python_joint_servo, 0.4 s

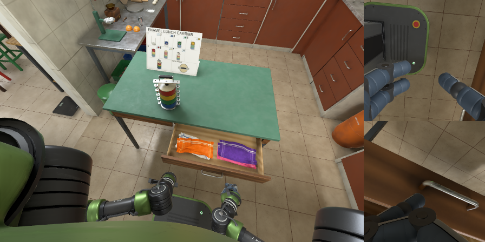R joints -69 -40 108 -63 -92 -27, 282 -187 794, 62 5 -78, -44 85 -30, 0, tips 0 -8 143, 12 -35 62, -12 -35 61. L joints -68 -39 132 -38 -78 -109, 203 96 865, 1 0 -100, 100 0 1, 32, tips 0 25 145, 12 -24 147, -12 -24 147. Torso joints 679. Base. Camera 98 14 1670, 52 11 -85, 21 -98 0
right.servo_j([-1.207, -0.706, 1.891, -1.101, -1.605, -0.480])
right.gripper.move(0.000)
right.move_thumb(0.000, -0.008, 0.143)
right.move_index(0.012, -0.035, 0.062)
right.move_middle(-0.012, -0.035, 0.061)
left.servo_j([-1.185, -0.687, 2.312, -0.659, -1.368, -1.910])
left.gripper.move(0.032)
left.move_thumb(0.000, 0.025, 0.145)
left.move_index(0.012, -0.024, 0.147)
left.move_middle(-0.012, -0.024, 0.147)
torso.move(0.679)
base.move(0.000, 0.000, 0.000)

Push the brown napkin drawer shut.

right.servo_j([-1.226, -0.679, 1.697, -1.116, -1.627, -0.004])
right.move_thumb(0.000, -0.008, 0.144)
right.move_index(0.012, -0.006, 0.024)
right.move_middle(-0.012, -0.007, 0.022)
left.gripper.move(0.033)
left.move_index(0.012, -0.025, 0.147)
left.move_middle(-0.012, -0.025, 0.147)
